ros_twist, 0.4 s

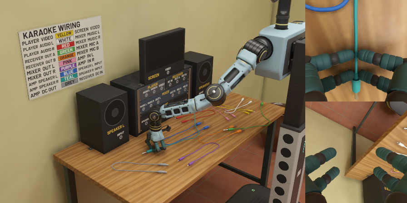R 288 -488 189, 27 15 -95, -50 87 0, 58, tips 19 -37 119, 19 37 119, -19 37 119, -19 -36 120. L 382 587 -9, 0 0 -100, -96 29 0, 3, tips 19 9 108, 19 -11 108, -19 -10 108, -19 11 108. Base. Camera -682 1811 1015, 60 -68 -41, -75 -66 -1

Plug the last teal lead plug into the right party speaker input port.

right_twist: {linear: {x: 0.000, y: 0.000, z: 0.000}, angular: {x: 0.00, y: 0.00, z: 0.00}}
right_gripper: {position: 0.057}
right_thumb: {thumb_x: 0.000, thumb_y: 0.000, thumb_z: 0.000}
right_index: {index_x: 0.000, index_y: 0.000, index_z: 0.000}
right_middle: {middle_x: 0.000, middle_y: 0.000, middle_z: 0.000}
right_ring: {ring_x: 0.000, ring_y: 0.000, ring_z: 0.000}
left_twist: {linear: {x: 0.000, y: 0.000, z: 0.000}, angular: {x: 0.00, y: 0.00, z: 0.00}}
left_gripper: {position: 0.000}
left_thumb: {thumb_x: 0.000, thumb_y: -0.006, thumb_z: -0.001}
left_index: {index_x: 0.000, index_y: 0.006, index_z: -0.001}
left_middle: {middle_x: 0.000, middle_y: -0.008, middle_z: -0.001}
left_ring: {ring_x: 0.000, ring_y: 0.008, ring_z: -0.001}
cmd_vel: {linear: {x: 0.000, y: 0.000}, angular: {z: 0.000}}
